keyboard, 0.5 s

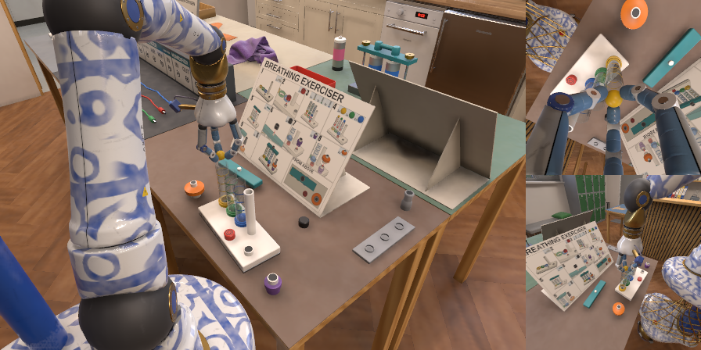R -115 478 702, 0 100 0, 67 0 74, 19, tips 0 -17 147, 15 9 147, -15 9 146. Base. Camera 658, -2 61 79, 100 3 0

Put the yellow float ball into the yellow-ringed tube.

> f18 s1 x15 thumb 0 -5 1 index 4 4 2 middle -5 3 2
